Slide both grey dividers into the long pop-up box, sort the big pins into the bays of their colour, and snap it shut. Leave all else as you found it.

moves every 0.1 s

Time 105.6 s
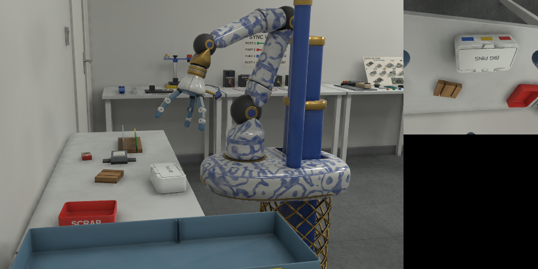C513 R488567584473594478483473405142t500419647i571541647m429541647e574487634

hold
hold
hold
hold
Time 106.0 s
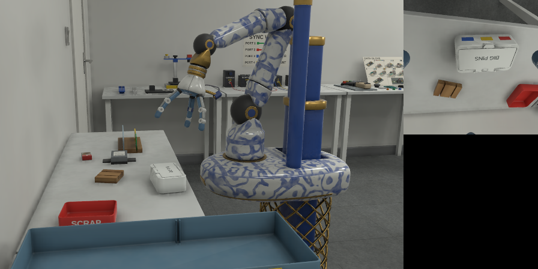C513 R488567584473594478483473405142t500418646i571541647m429541647e574487634

hold
hold
hold
hold
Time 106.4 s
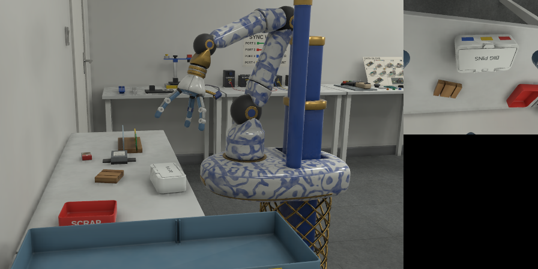C513 R488567584473594478483473405142t500418646i571541647m429541647e574487634

done
